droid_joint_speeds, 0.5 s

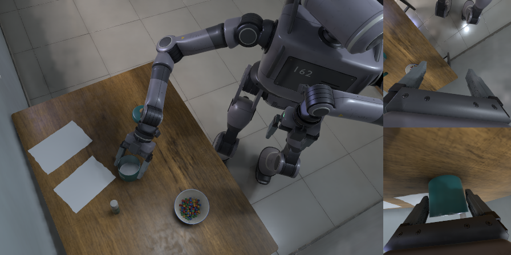R joints 18 59 -20 90 -139 49 -151, 546 -495 40, 69 -13 -71, 19 98 1, 84. L joints 118 -3 -91 71 117 -97 76, 400 -54 318, 0 0 -100, 0 100 0, 94. Torso joints 313. Camera 920 -289 1146, -48 -4 -88, -30 95 12

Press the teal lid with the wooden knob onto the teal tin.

[-0.04, 0.13, 0.06, 0.18, 0.05, 0.13, 0.12, 0.00, 0.00, 0.00, 0.00, 0.00, 0.00, 0.00, 0.00, 0.00, 0.000]
